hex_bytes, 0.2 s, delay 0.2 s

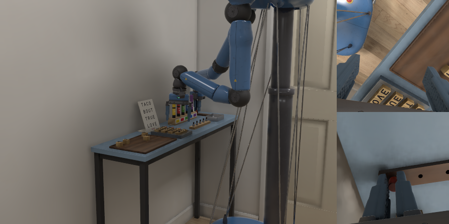R 194 495 2723, 0 100 0, 86 0 -51, 14. L 47 401 1965, -4 100 3, -100 -4 7, 94. Base. Camera 531, 0 18 98, 100 0 0

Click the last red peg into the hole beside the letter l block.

7ED82771A800800839FFF800800800800800800000800800800
